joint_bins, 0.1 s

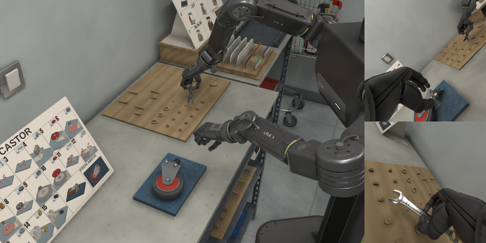R joints 116 3 146 108 -48 -41 -129, 500 -400 74, 0 0 -100, 99 -14 0, 2, tips 15 28 92, 16 47 91, 5 38 52, -9 36 47, -19 35 43. L joints 93 44 -110 117 33 -35 66, 519 40 157, 22 -19 -96, -72 63 -29, 24, tips 13 -21 105, 20 -57 105, 5 -57 105, -8 -34 56, -17 -33 50. Torso joints 771. Base. Camera 709 924 938, -10 -79 -61, -99 13 0

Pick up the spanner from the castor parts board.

129 124 128 139 135 121 122 0 128 128 128 128 128 128 128 128 128 128 128 128 128 128 128 128 128 128 128 128 128 128 75 128 128 128 128 128 128 128 128 128 128 128 128 128 128 128 128 128 128 128
